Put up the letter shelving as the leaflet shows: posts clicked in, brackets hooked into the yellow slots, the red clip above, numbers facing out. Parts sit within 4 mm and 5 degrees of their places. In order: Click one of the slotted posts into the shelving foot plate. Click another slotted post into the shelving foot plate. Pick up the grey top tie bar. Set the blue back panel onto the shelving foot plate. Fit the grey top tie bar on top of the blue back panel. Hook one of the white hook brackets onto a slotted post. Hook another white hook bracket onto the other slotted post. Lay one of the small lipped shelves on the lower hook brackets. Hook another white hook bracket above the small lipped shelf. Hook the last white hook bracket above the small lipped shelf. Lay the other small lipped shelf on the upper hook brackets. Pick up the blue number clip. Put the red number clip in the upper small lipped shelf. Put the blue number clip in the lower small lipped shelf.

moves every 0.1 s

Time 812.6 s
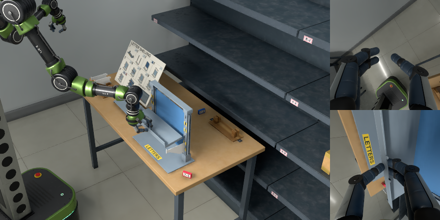C535 R476812658547583531569444545000t500492645i512506646m488507646e378743667 L315776887467584543593537499025t500522646i512480646m488480646e276741790

R507508507500499499500
hold
hold
hold
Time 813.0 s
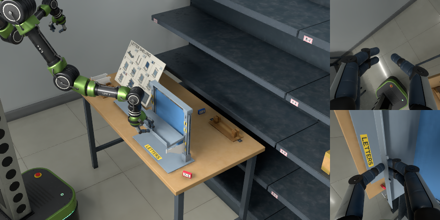C535 R478814659547583531569444546000t500492645i512506646m488507646e380742667 L315776887467584543593537499025t500522646i512480646m488480646e276741790

hold
R501497500498501505500
R503497500496502509500
R503497500496502509500
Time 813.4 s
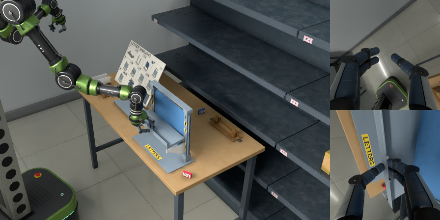C535 R479813659542586529572449546000t500492645i512506646m488507646e383740667 L315776887467584543593537499025t500522646i512480646m488480646e276741790

hold
hold
hold
hold
